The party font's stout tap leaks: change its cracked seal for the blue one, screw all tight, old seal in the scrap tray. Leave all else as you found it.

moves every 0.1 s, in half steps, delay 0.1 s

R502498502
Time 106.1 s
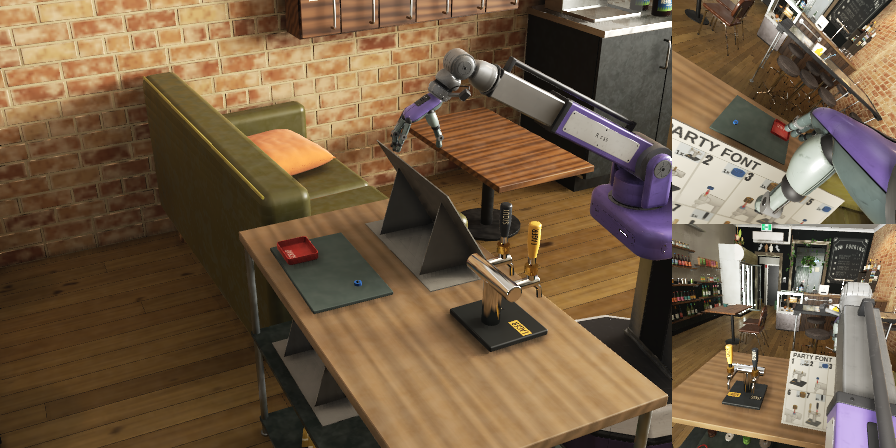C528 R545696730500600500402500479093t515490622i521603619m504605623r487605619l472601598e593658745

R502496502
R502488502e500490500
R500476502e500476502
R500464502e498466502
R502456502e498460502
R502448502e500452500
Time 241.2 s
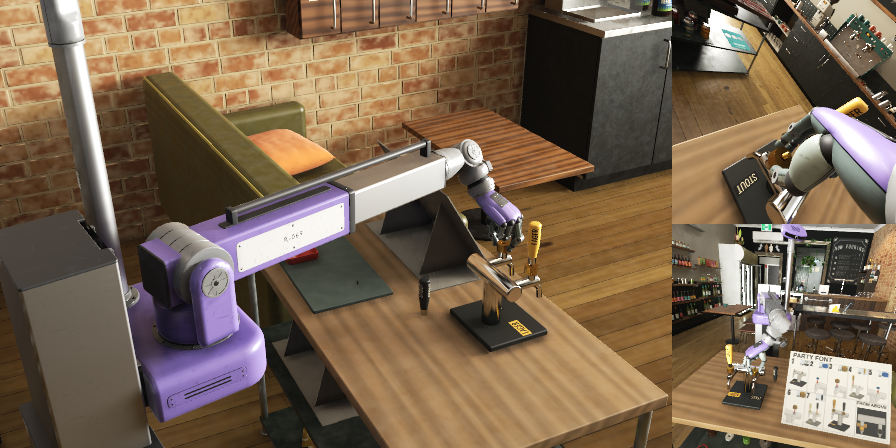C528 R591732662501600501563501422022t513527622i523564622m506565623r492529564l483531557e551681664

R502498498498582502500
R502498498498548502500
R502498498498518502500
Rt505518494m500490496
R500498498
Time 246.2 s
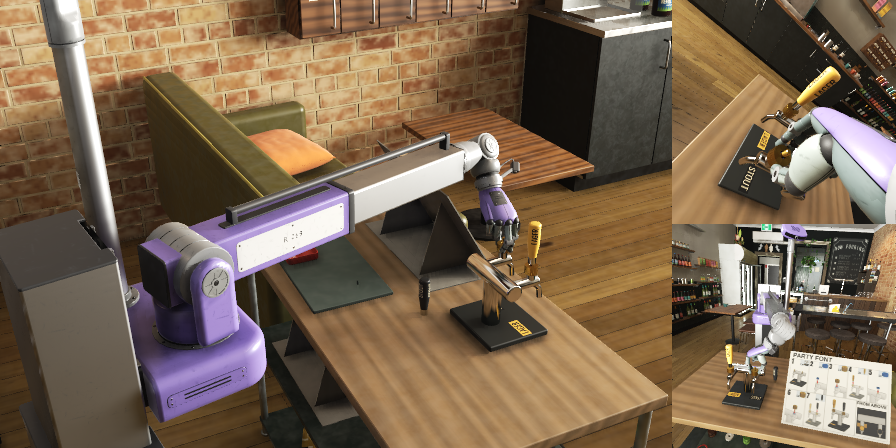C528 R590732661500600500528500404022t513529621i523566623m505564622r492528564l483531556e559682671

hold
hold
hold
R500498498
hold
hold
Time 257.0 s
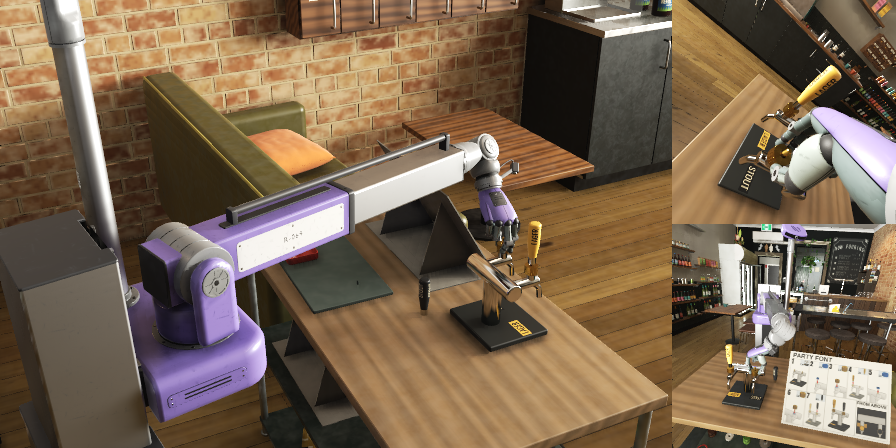C528 R590733661500600500528500404022t514529622i524566622m505565623r492529564l484531556e559682671

Rt503513496i499494499m500494498r500500499
R504496496500494500500t501502500i500499500m500499500r500500499
R504496496500468500500t500499500i500501500m500501500r499500500l499500500
R502498496502436500500r499500500l499500500
R500498498502410500500t500500499i500502500m500501500r500500499l501500500
R498498498500394500500i500502500r501500500l501500500
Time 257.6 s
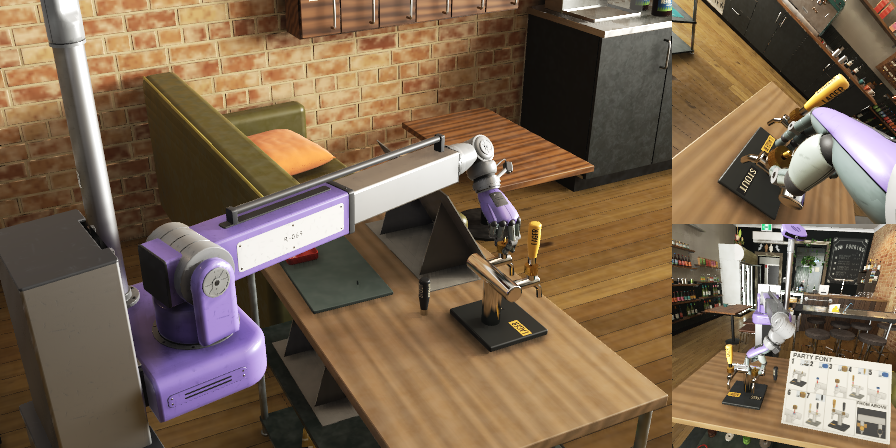C528 R590733661499600500557501418026t514526622i524567623m505567623r492529565l482531556e551682664

R498496496500388498500t500498499i500504500m500504499
R498496496502386498500t500496500i500505500m500507499r499501504l500500506
R498498496502386498500t501496500m501505500r499501506l500500505
R498498496502386500500t501498500i500501500l499501509
R498498496504388500500r500500506l500500505
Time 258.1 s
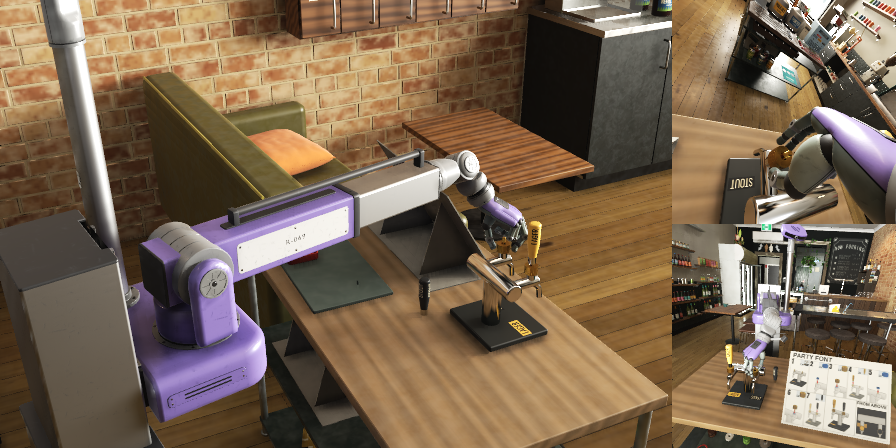C528 R590733662499600499600501506036t514522622i524573623m506573623r492530570l483531561e543682639

R500496496504386500500r500500505l500500506
R502496496504386500500r500501504l500500505
R502496498504386500500
R500498498504386502500r499501502
R500496498504388502500t500501500i500501500m500498500l500502503
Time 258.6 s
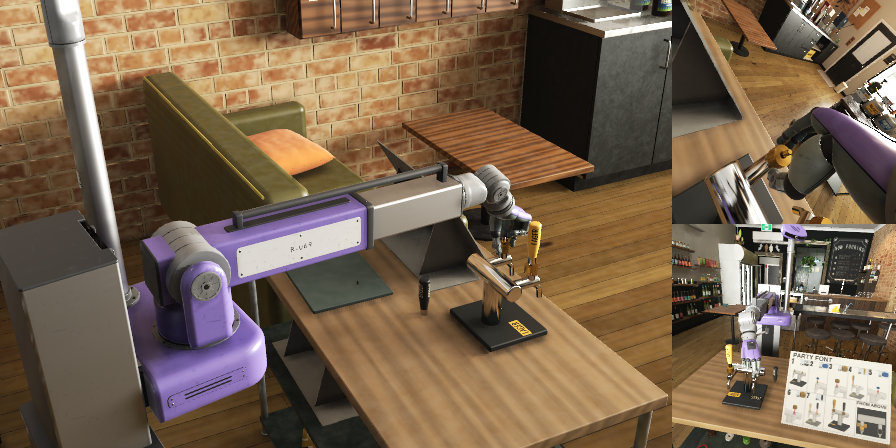C528 R590733661500600498547501588036t515522621i524572623m506573623r492531577l482531569e560682623

R500496498504398502500t500504500i500497500m500495500
R500496498502416502500i500494500m500495500
R498498498502452502500t500504501i500492501m500495500
Rt500503500i500498500m500496500
R498498498500498502500t500504500i500502500
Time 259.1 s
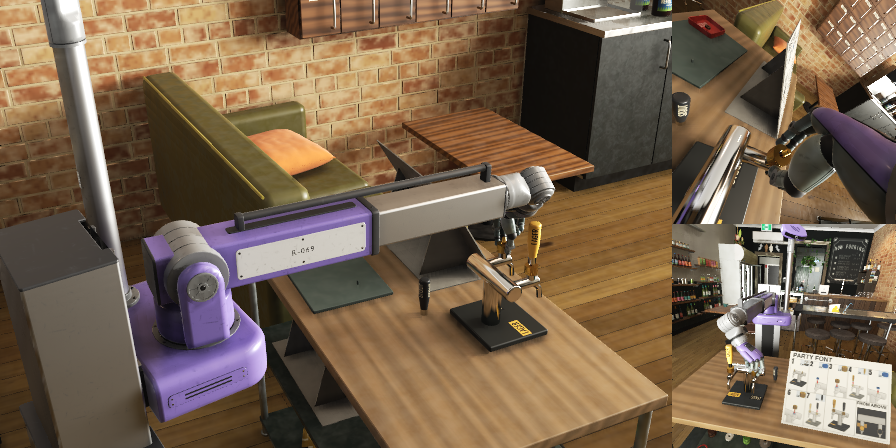C528 R590733661501600500480500598026t515526622i524568623m506567623r491531578l482532571e576682624

R500498498500506502500t500503499i499495499
R500498498500532502500t501510497i499490498m500494498r500499497l501500498
R498498498500562500500t502518494i499487497m500490496r500499496l502499496
R498498498500588500500r500499496
R498498498500604500500t503520493i498488497m499490496r500499496l502499496
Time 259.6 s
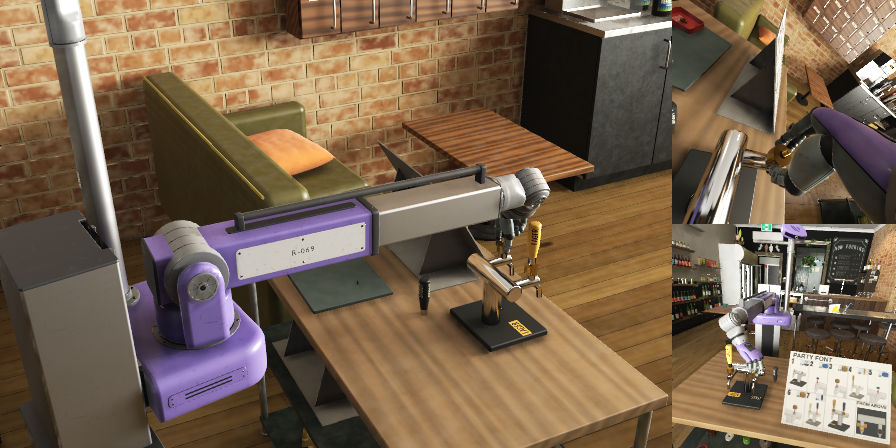C528 R590733661500600500510500599022t514528621i525566623m507565623r491530576l482532567e566682622

R498498498500612498500t504520493r500499496l501499496
R498498498498612498500r500499496l501499496
R498496498498614498500r500499496l501499496
R498498500500614498500r500499496l501500496
R498498500500614496500r500499496
